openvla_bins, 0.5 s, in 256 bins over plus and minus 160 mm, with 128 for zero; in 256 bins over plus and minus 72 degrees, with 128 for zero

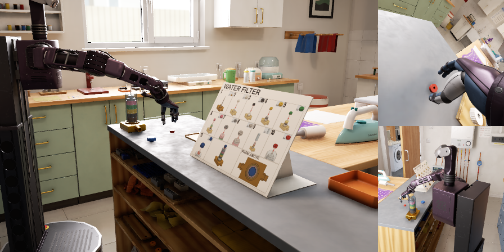R -93 -23 1631, 1 97 23, 66 -18 73, 51, tips 12 8 104, 20 71 105, 5 72 105, -9 35 51, -18 33 47. Base. Camera 419, -1 -97 -24

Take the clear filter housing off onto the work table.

69 59 127 128 134 130 227 128 126 128 128 130 128 128 130 128 128 128 130 128 128 129 128 128 128
